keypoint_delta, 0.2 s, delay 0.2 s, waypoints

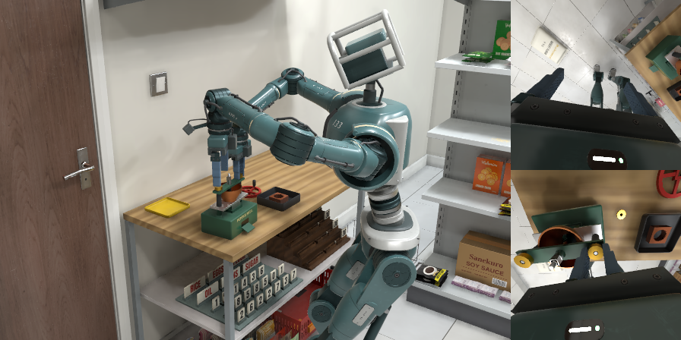R -61 721 1855, 0 100 0, 43 0 90, 25. L -97 550 1419, 0 100 0, 11 0 99, 110. Base. Camera 904, 0 35 93, 100 0 0

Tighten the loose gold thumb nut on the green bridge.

R499499501501500535501500463 L500501500 B500500500
